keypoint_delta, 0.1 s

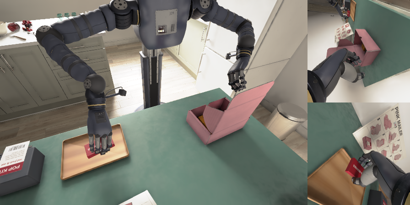R -196 493 287, -28 94 -21, 50 -4 -86, 50, tips 15 15 124, 21 79 125, 4 80 125, -13 75 122, -27 77 109. L 412 432 547, 32 71 -63, 89 0 45, 33, tips 15 -23 125, 21 -71 125, 4 -71 125, -12 -72 121, -28 -73 109. Base. Camera 1419, 0 70 72, 100 0 0

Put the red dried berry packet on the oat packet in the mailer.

R500499500507499487493501513t499511499i500494499m500495499l500500500 L500500499504501503496501499t500500500i500500500m500500500r500500500l500500500 B500500500
